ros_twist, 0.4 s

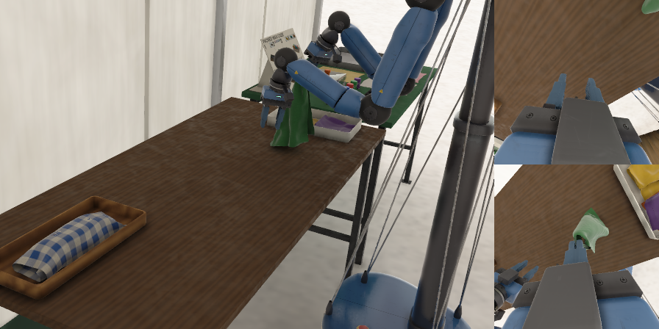R 474 -63 1106, 44 1 -90, -36 -91 -19, 2. L 498 190 990, 14 0 -99, -85 -52 -12, 40. Base. Camera -117 1932 1632, 34 -85 -40, -92 -39 7

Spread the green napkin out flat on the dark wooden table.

right_twist: {linear: {x: -0.001, y: 0.001, z: 0.070}, angular: {x: 0.00, y: 0.00, z: 0.00}}
right_gripper: {position: 0.000}
left_twist: {linear: {x: -0.002, y: 0.000, z: 0.070}, angular: {x: 0.00, y: 0.00, z: 0.00}}
left_gripper: {position: 0.040}
cmd_vel: {linear: {x: 0.000, y: 0.000}, angular: {z: 0.000}}
